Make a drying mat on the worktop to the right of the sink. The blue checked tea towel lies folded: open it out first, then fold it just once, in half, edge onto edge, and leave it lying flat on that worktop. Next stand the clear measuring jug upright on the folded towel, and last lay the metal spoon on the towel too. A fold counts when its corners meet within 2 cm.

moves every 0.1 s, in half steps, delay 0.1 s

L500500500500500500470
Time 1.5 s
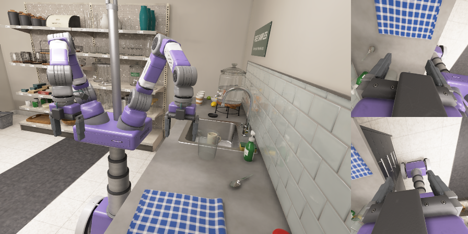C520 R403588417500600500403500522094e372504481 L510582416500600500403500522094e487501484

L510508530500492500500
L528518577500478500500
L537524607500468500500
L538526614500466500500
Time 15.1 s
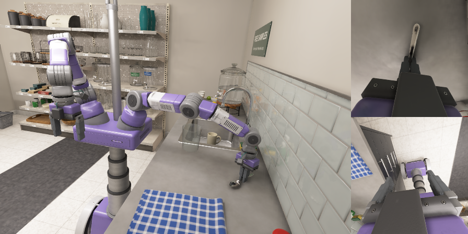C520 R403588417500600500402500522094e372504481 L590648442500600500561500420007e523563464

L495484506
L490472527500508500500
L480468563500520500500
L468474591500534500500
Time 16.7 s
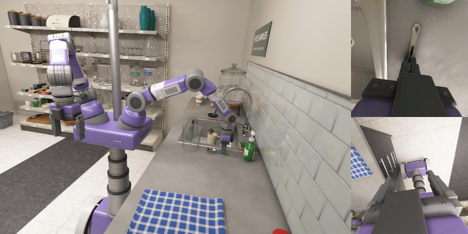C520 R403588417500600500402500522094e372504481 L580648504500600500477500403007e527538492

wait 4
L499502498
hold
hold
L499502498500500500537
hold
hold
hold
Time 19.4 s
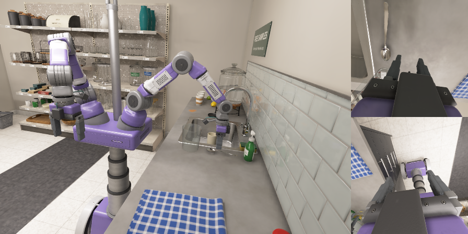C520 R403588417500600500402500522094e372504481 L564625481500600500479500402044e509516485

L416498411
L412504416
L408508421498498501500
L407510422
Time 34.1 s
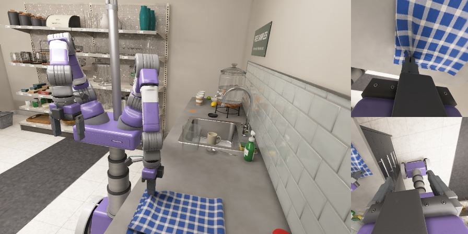C520 R403588417500600500402500522094e372504481 L483641406500600500484500401003e473520447

hold
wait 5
R552532499500500500460 L530480493498512497500
R602564496500500500460 L560458483496524495500
R624576495500500500460 L573452478498528494500
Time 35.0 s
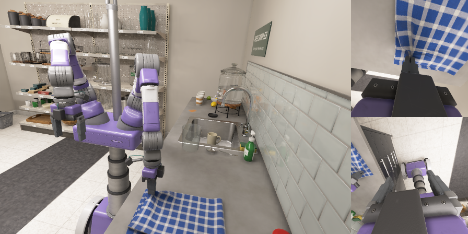C520 R410592416500600500402500522094e379508477 L487637405502600499477500403003e476518449

R624574495 L574452475500530493500
R619572499499500498463 L571452474497530492500
R618568497497500500500 L575454474497530492500
R621556495487498502500 L586458468494532489500
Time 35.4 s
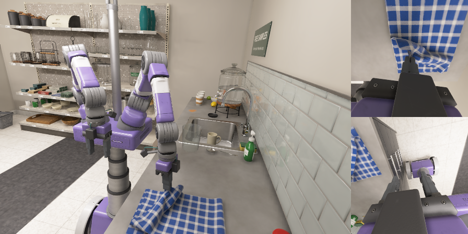C520 R434607416500600500402500522053e393517471 L502628400506600497459500409003e480517452

R621546494474494505500 L596464461492536486500
R617536493465492506500 L603466458491540482500
R614532492464494505500 L602468459491538482500
R607538490472494503500 L578478467492528486500
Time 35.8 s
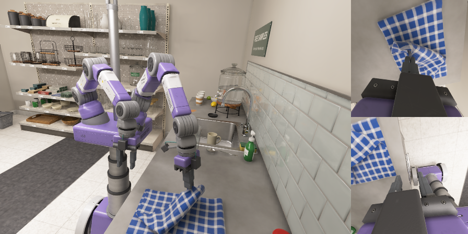C520 R460618415496599484402499519045e414529473 L522619392514598489435501424003e487519454

R599548488481496502500 L549488478494518492500
R580554487 L520494487496510495500
R560552490
R532540493
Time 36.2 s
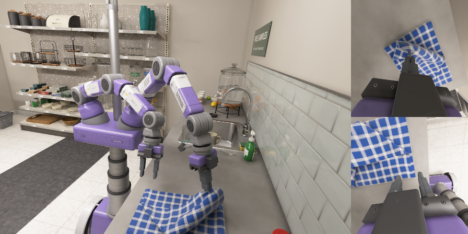C520 R481628413495595470401500516045e430548476 L535616387519597483424503435003e491522454

R509526496
R500512497 L500500500
hold
hold
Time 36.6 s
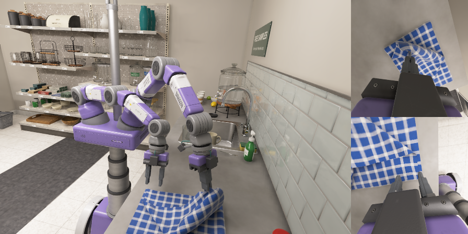C520 R485634412495595470401500516045e432559475 L534616387519597482424503435003e491522454

hold
R502532499
R502562499
R502560499
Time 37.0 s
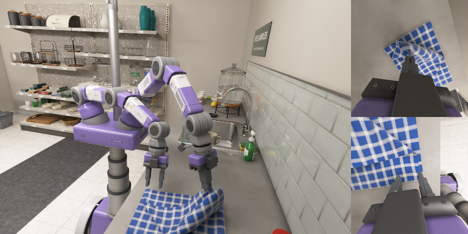C520 R485639412495595470401500516045e433561475 L534616387519597482424503435003e491522454

R503536498
R500518500
hold
hold
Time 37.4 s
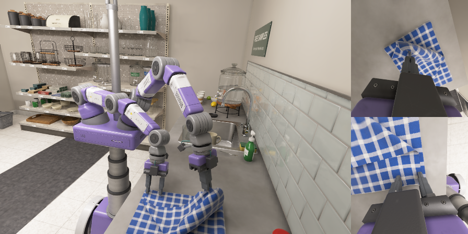C520 R486646411496595469401501516045e433568475 L534616387519597482424503435003e491522454

hold
R498506501501500502490
R498506501500500500490 L500500500
R500506500500500500490
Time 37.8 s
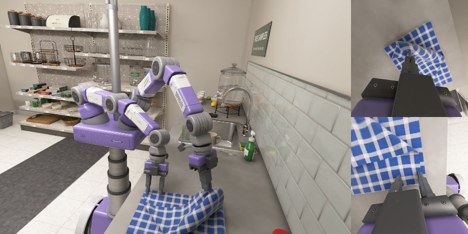C520 R486646411495595470401500516045e433568475 L534616387519597482424503435003e491522454

hold
R498506501501500502490
R498506501500500500490
R498506501500500500490
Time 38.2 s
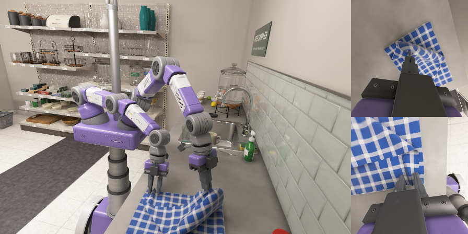C520 R486646411495595469401500516026e433569475 L534616387519597482424503435003e491522454

R498506501500500500490
R498506501501500502492
R498506501501500502492
hold
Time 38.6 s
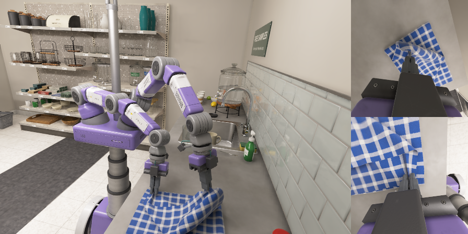C520 R486646411495595469401500516008e433568475 L534616387519597482424503435003e491522454

hold
R500506500500500500495
hold
hold
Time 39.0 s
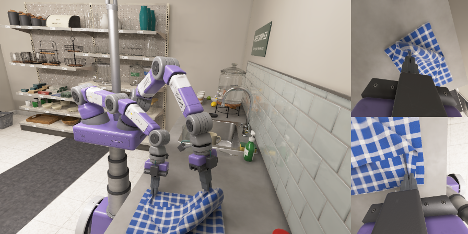C520 R486646411495595469401500516003e433568475 L534616387519597482424503435003e491522454

R498504501
hold
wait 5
R500502500
R499490498
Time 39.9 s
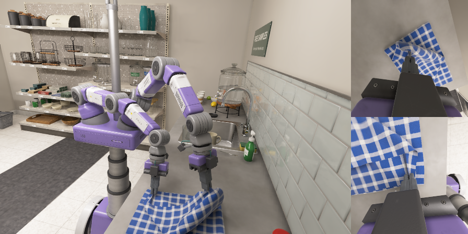C520 R486646411495595469401500516003e433568475 L534616387519597482424503435003e491522454

R499476496
R499466496
R499466496
R500478497
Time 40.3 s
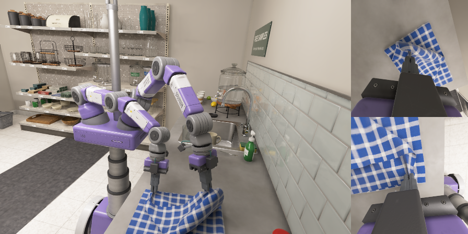C520 R486640410495595469401500516003e433564475 L534616387519597483424503435003e491522454

R499494498
hold
hold
R500492500500496500500 L501494502
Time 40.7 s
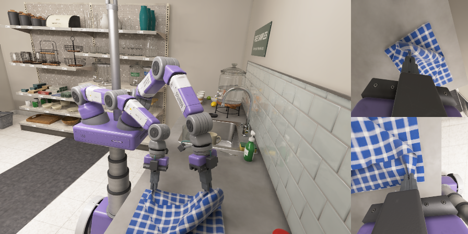C520 R485639410495595469401500516003e433564475 L534616387519597483424503435003e491522454

R498456507498482501500 L513466508500508497500
R494416515495468504500 L525436516501516494500
R491392522492460503500 L531420522501520494500
R489374526494452505500 L536406525502524493500
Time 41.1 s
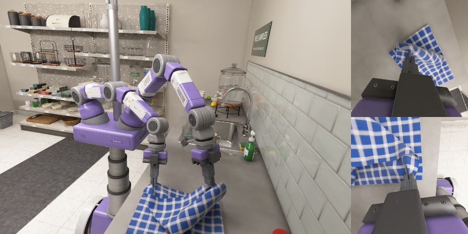C520 R485626412499594466400499499003e429543478 L538606389520596481420505441003e492517460

R489356526492444506500 L543392528502528493500
R488348527492440506500 L546386528501528492500
R486348528492440506500 L546384531503528490500
R486348528492442506500 L542382529503528490500
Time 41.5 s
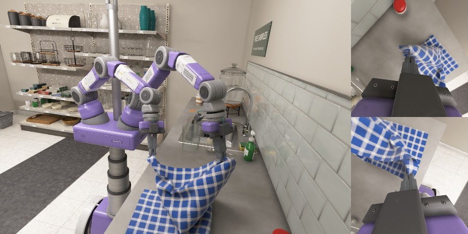C520 R483598417510592463407495463003e419524483 L546586394521595479411510456003e493512467

R490348527491442504500 L540382527501528492500
R492348526486444505500 L536378528499528488500
R492348526478446504500 L533372528496526481500
R491346522466456501500 L530366527487520472500
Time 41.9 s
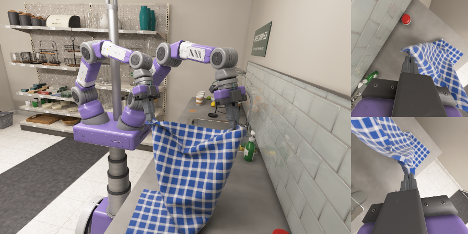C520 R480564423524590462433487427003e404509487 L555559401524594474404518477003e494509474

R492344519453464498500 L526360525478514464500
R494342519446468495500 L522354526474514459500
R497342520445468494500 L518352527474514459500
R497342520445468494500 L515348524473514460500
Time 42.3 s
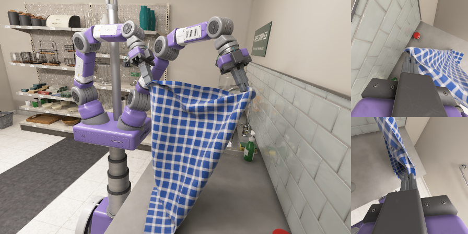C520 R478529428538574444456461419003e392499498 L561528407542581458409539485003e489501486

R497342520446468495500 L512346523473514460500
R498342521446468495500 L512346526474512459500
R498352521450472493500 L511356524476512461500
R497408512468482494500 L508412514485508476500
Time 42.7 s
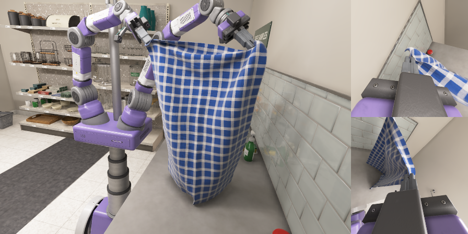C520 R478494433557545431473431433003e383494506 L564494413557555439423562484003e485497496

R500470503 L504472502494502492500
hold
hold
hold
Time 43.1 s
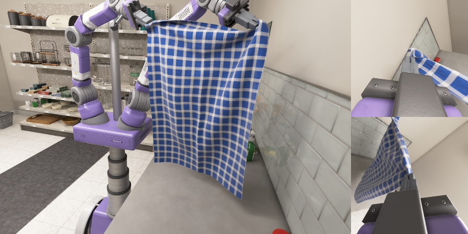C520 R478482434563534430476423441003e380494507 L565482414560544434430569482003e485497498

hold
R498500501 L498500501
R498502501 L500502500
hold
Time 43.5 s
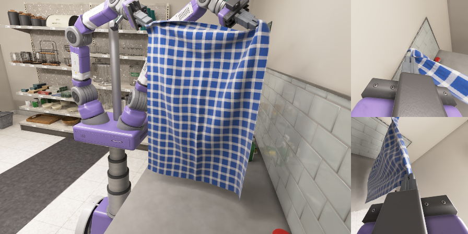C520 R477482435563534430476423441003e380494507 L565482415560544434430569482003e485497498

hold
hold
hold
hold
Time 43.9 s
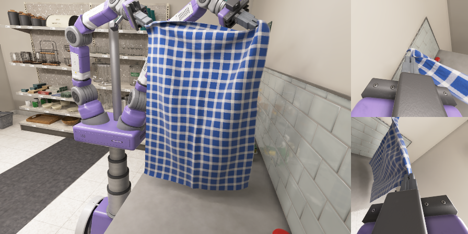C520 R477483435563534430476423441003e380493507 L565482415560544434430569482003e484497498

hold
hold
hold
hold
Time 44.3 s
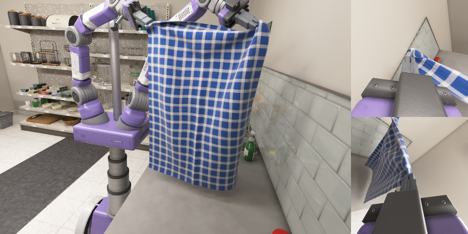C520 R477483435563534430476423441003e380493507 L565482415560544434430569482003e484497498

hold
hold
hold
hold
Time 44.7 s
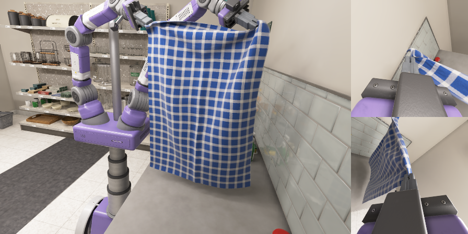C520 R477483435563534430476423441003e380493507 L565482415560544434430569482003e484497498

hold
hold
hold
hold
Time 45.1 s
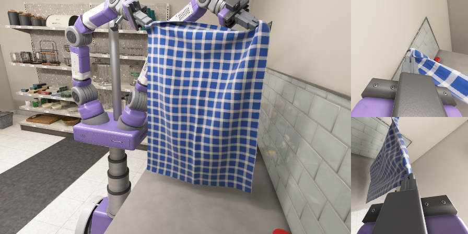C520 R477483435563534430476423441003e380493507 L565482415560544434430569482003e484497498

hold
hold
hold
hold
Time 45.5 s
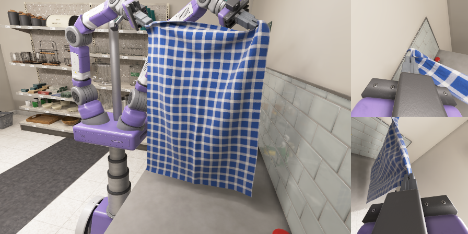C520 R477483435563534430476423441003e380493507 L565482415560544434430569482003e484497498

hold
hold
hold
hold
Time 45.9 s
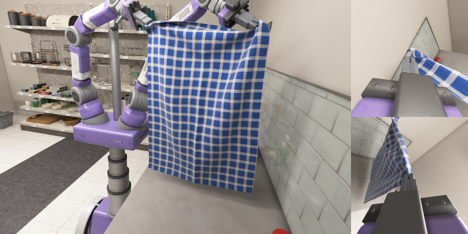C520 R477483435563534430476423441003e380493507 L565482415560544434430569482003e484497498

hold
hold
hold
hold
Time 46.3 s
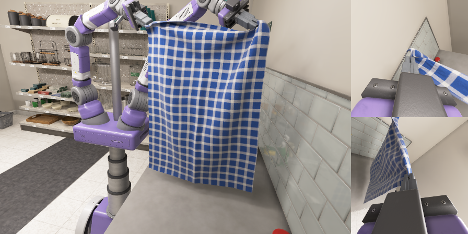C520 R477483435563534430476423441003e380493507 L565482415560544434430569482003e484497498

hold
hold
hold
hold
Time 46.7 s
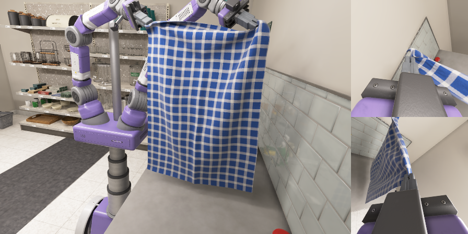C520 R477483435563534430476423441003e380493507 L565482415560544434430569482003e484497498

hold
hold
hold
hold
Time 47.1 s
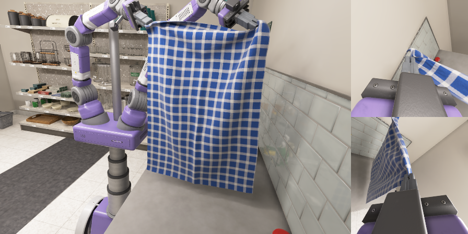C520 R477483435563534430476423441003e380493507 L565482415560544434430569482003e484497498

hold
hold
hold
hold
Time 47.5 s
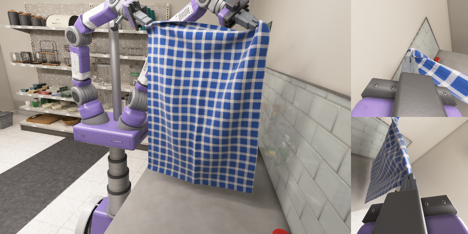C520 R477483435563534430476423441003e380493507 L565482415560544434430569482003e484497498

hold
hold
hold
hold
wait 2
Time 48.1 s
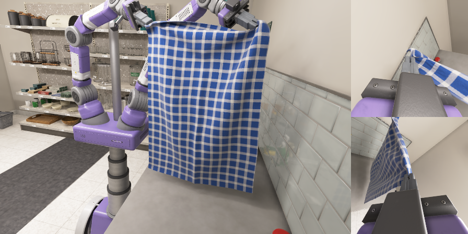C520 R477483435563534430476423441003e380493507 L565482415560544434430569482003e484497498

hold
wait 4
R487486440488506501500 L488500444485504496500
R473476373477512500500 L474500382472508493500
R459482316474512499500 L462510326468510491500
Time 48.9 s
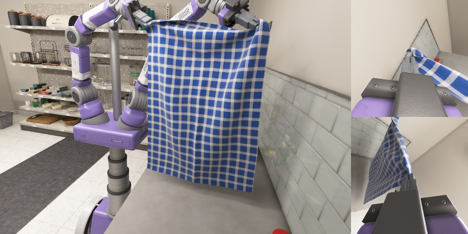C520 R476481430562532428476421444003e381494505 L564482411560540431430569480003e485497497

R452488289473512500500 L455516296468510491500
R454500302473512500500 L457516310468510491500
R461510334473512500500 L465516344468510491500
R474518395482508499500 L479520406
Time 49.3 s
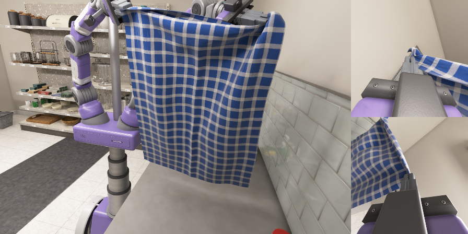C520 R467479388555518418472412462003e390505485 L555485370556520420432567469003e487503477

R486528448494504499500 L490528460
R496544491501502502500 L498544497500500500500
R502564513504500502500 L504566515502500503500
R510604547522498506500 L513606548517498510500
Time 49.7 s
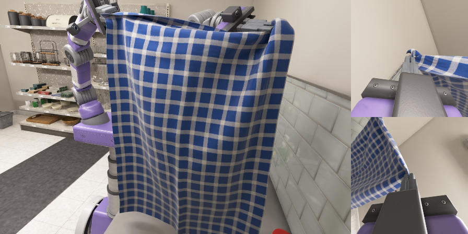C520 R463489373551513415471409469003e389509479 L551494357554512417432565466003e486506471

R520652590552496513500 L526652591539496518500
R533680640572496519500 L535676641551494524500
R544690682576494521500 L540678680553494528500
R545688696572492519500 L543676695561494534500
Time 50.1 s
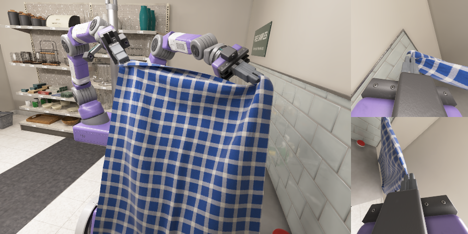C520 R468517391551543426479423440003e385502487 L556523375553537424426563479003e487501485

R543688695566492511500 L542674693574496545500
R543694685562492506500 L539680683578498551500
R543702678562492506500 L539686676578498554500
R544708672562490506500 L537690670563498540500
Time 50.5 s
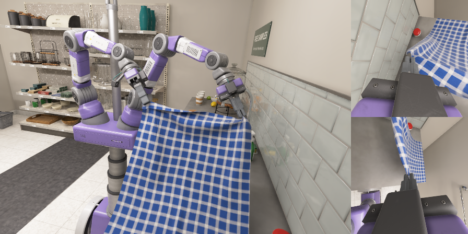C520 R477559434549577459488459410003e385499494 L566562418537583458409542504003e489500491

R541710664561490504500 L537692662541498522500e556542471
R535696651553492510500 L534684649527498510500
R531680634540494520500 L529674633522498503500
R528662614533492528500 L526658611522498503500
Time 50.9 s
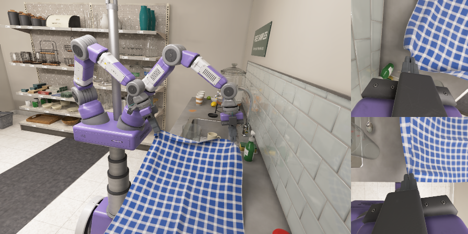C520 R485603469545589498495500400003e399508484 L574604453518598491403519512003e502510482

R524640592530492530500 L521636592522498503500
R516610571530492530500 L514608569522500503500
R510582553529494528500 L511582552522500503500
R505550534521496522500 L507550532517498502500
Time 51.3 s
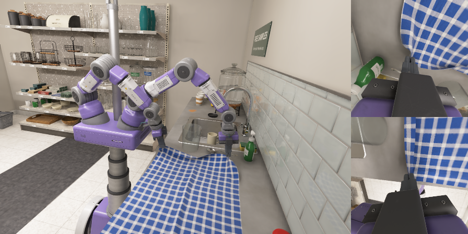C520 R490635490523595522498523403003e421529478 L578635474515599507402514514003e515526477

R504520515 L501520512
R501502504
R497498500502500499500
R499500498
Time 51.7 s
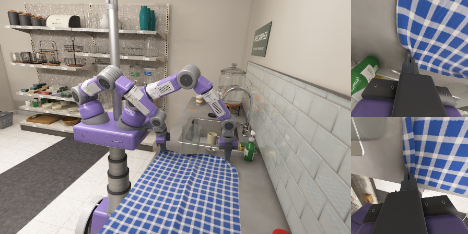C520 R491641495513594531497532405003e426538477 L579641479514598515402512514003e517531474

L502500499
hold
R500500500
R502500499 L502500499
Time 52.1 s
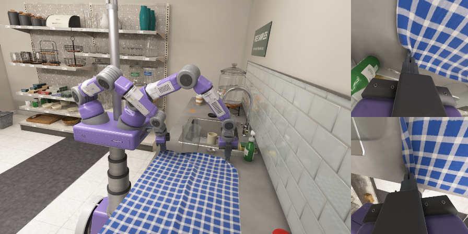C520 R491641495513594532497533406003e425539476 L579641478514598515402512514003e517531474

R503500498
hold
hold
hold
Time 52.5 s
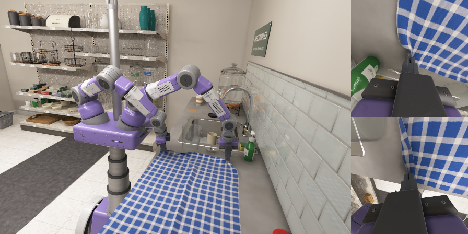C520 R491641494513594532497533406003e425539476 L580641478514598515402512514003e518532474

hold
R500500500500500500540 L500500500500500500540
R500500500500500500540 L500500500500500500540
R500502500500500500540 L500500500500500500540
R500502500500500500540 L500500500501500502540
